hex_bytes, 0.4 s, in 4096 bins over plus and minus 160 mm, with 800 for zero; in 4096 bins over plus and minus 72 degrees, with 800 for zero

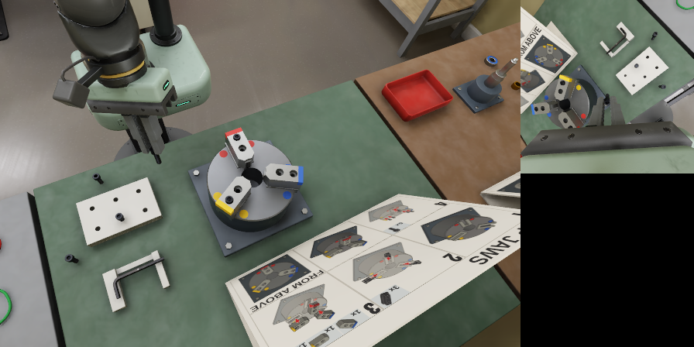R -133 438 259, 15 94 -31, -97 20 14, 10. Base. Camera 618, 8 89 44, 100 -9 0

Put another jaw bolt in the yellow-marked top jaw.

8C92F088F7306B17C4FFF800800800
